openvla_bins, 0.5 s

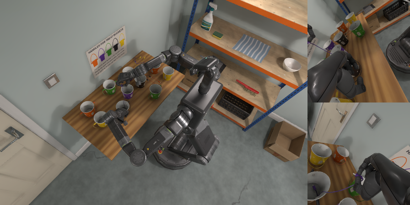R -247 -126 1324, -34 51 79, -93 -9 -34, 0, tips 18 36 106, 19 54 108, 6 45 62, -10 43 56, -22 42 51. L -217 123 1292, -2 54 84, -45 75 -49, 12, tips 17 -28 106, 17 -66 108, 7 -43 74, -10 -40 66, -21 -39 60. Base. Camera 2143, 7 -52 -85

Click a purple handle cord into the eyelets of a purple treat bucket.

136 141 85 126 128 135 1 128 128 128 128 128 128 128 128 128 128 128 128 128 128 128 128 128 128 128 128 128 31 128 128 128 128 128 128 128 128 128 128 128 128 128 128 128 128 128 128
